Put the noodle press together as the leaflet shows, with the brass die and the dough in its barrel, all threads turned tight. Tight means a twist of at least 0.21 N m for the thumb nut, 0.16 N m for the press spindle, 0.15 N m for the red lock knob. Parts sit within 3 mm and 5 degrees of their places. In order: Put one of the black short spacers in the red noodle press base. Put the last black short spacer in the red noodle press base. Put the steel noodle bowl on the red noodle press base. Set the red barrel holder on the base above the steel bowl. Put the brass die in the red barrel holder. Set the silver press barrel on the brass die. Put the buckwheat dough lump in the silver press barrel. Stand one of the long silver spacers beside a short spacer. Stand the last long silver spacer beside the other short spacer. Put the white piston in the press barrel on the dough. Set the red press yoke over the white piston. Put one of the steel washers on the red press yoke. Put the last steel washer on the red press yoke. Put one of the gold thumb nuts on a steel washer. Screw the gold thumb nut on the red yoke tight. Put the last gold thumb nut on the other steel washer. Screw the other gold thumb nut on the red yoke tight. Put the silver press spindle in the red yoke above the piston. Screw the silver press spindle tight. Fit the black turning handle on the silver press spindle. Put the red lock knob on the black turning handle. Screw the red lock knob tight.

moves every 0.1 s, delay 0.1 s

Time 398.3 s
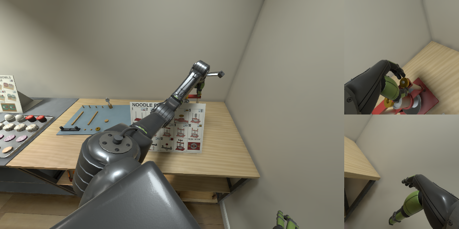C543 R588644253545582535564443551096t515488623i521606624m504606625r487607622l472604602e590605161 L545600412501600499503499400030t515476624i524432624m506430625r490458556l478458551e493587342 E551543

L501498498501489501500t500501500i500499501r500500503l500501503
Li500498501r500501503
Lr500501507l501502506
L499499499l501500503
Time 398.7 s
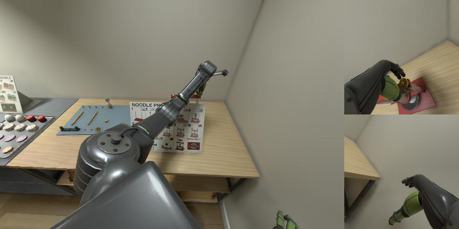C543 R588644253545582535564443551096t515488623i521606624m504606625r487607622l472604602e590605160 L545600412500600500508500400032t515477624i524430625m506430625r490459560l478460555e495586341 E551543

Li500499500r500500504l500500503
Lr500500502l500500502
L501498497r500500502
Lt500495500i500505500m500504500l501501502
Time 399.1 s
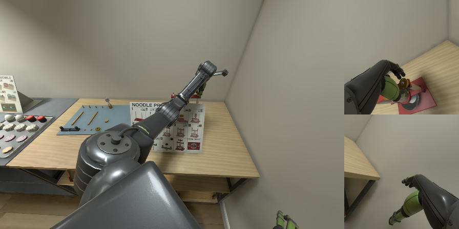C543 R588644253545582535564443551096t515488623i521606624m504606625r487607622l472604602e590605160 L545600412500600500508500400032t515477624i524429625m506430625r490460565l478460558e495586341 E551543

Lr500500501
Li500505500m500504500
Lt500496500i500505500m500501500
Lt500501500i500505500m500499500
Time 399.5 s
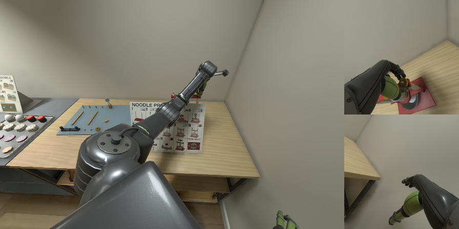C543 R588644253545582535564443551096t515488623i521606624m504606625r487607622l472604602e590605160 L545600412500600500508500400024t515473624i524435626m506433625r490460566l479461559e495586341 E551543

Lt501496499i499502499m500502499
Lt502484495i498507497m500508497r500500498l500499498
Lt502482495i498508497r500500497l501500497
L499499499500506500500t501485496i499507498r500500497l501500497
L499498499500517500500t502483495i499508498m500508498r500500497l501499498
L499498499500525500500t502480493i499510497m500509497r500500497l500500498
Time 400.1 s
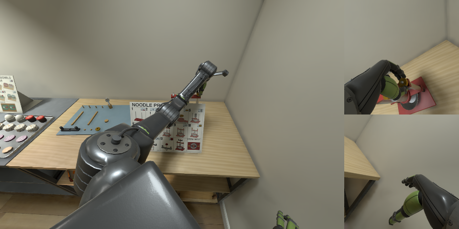C543 R588644253545582535564443551096t515488623i521606624m504606625r487607622l472604602e590605161 L545600412499600500496500400020t516471624i524437625m506434625r490460562l479460556e493587342 E551543

L499498499500528499500r500500497l500500498
L499499499500528499500t500478492i498511496m499510496r500500497l500500498
L499498499500527500500t500475491i498512496m499512496r500499497l500499498
L500498500500527500500t501473490i498514496m499513495l500499498
